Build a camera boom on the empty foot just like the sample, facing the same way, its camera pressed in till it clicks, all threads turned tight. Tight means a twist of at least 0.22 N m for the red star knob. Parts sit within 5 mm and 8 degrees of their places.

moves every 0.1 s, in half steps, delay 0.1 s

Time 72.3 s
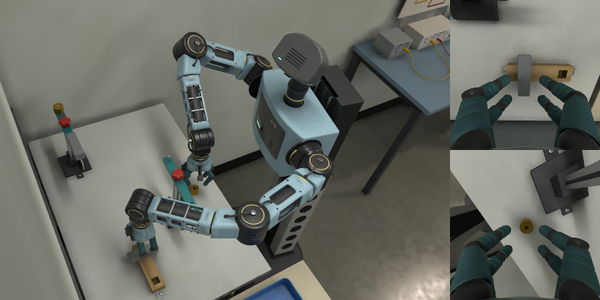C549 R518812471500600501401500489043t519470631i519530631m481530631r481471631e504717534 L478805401500600500550500413044t519530631i519470631m481470631r481530631e553744389

hold
R501502503
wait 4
R500498500
hold
hold
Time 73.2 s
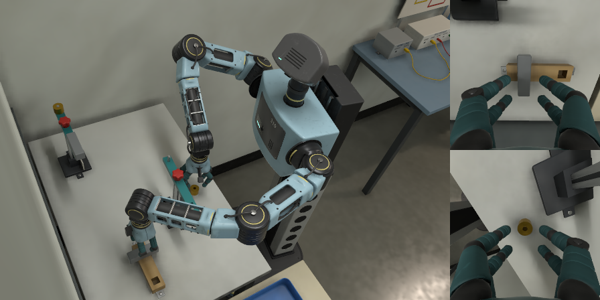C549 R517814471499600500401499486043t519470631i519530631m481530631r481471631e503718534 L478805401500600500550500413044t519530631i519470631m481470631r481530631e553744389

R502500501
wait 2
R503518503498500499500
R502538505
R502556505
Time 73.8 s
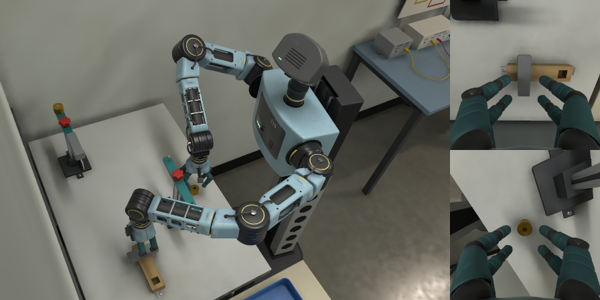C549 R517815471500600500401500486043t519470631i519530631m481530631r481471631e503720534 L478805401500600500550500413044t519530631i519470631m481470631r481530631e553744389

R503564503
R502558501e496530476
R502546501e498524479
R504528502500500500500
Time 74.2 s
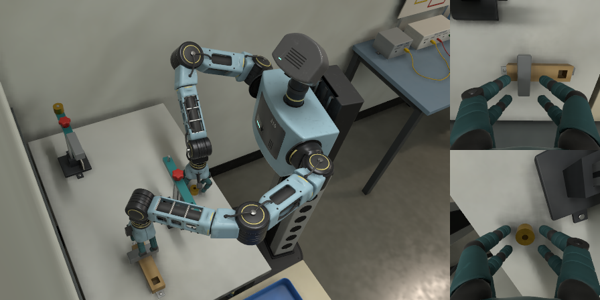C549 R517825471500600500401500486043t519470631i519530631m481530631r481471631e502725530 L478805401500600500550500413044t519530631i519470631m481470631r481530631e553744389

R502514501
R501504503
hold
hold
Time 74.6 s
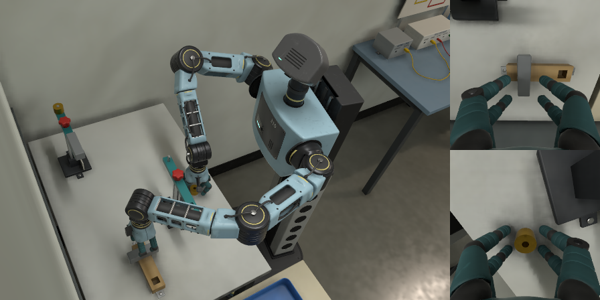C549 R517828471500600500401500486043t519470631i519530631m481530631r481471631e502726529 L478805401500600500550500413044t519530631i519470631m481470631r481530631e553744389

hold
Rt500512500i500488500m500488500r500512500
hold
Rt500513500i500488500m500488500r500512500
Rt500506500i500495500m500495500r500506500
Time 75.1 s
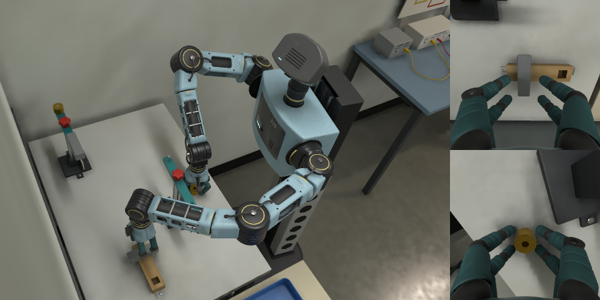C549 R517828471500600500401500486023t519481631i519520631m481520631r481480631e502725529 L478805401500600500550500413044t519530631i519470631m481470631r481530631e553744389

Rt500504500i500495500m500495500r500505500
Rt500504499i500495499m500495499r500505499
Rt500510496i500486495m500486495r500514495
Rt499500500i500498500m500499500r500501500
